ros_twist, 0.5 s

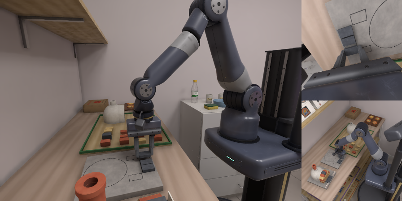R 489 20 47, 0 0 -100, 100 -5 0, 39. Base. Camera 592 465 335, -27 -94 -22, -96 28 -1

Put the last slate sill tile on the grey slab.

twist: {linear: {x: -0.003, y: 0.002, z: -0.026}, angular: {x: 0.00, y: 0.00, z: 0.00}}
gripper: {position: 0.034}
cmd_vel: {linear: {x: 0.000, y: 0.000}, angular: {z: 0.000}}
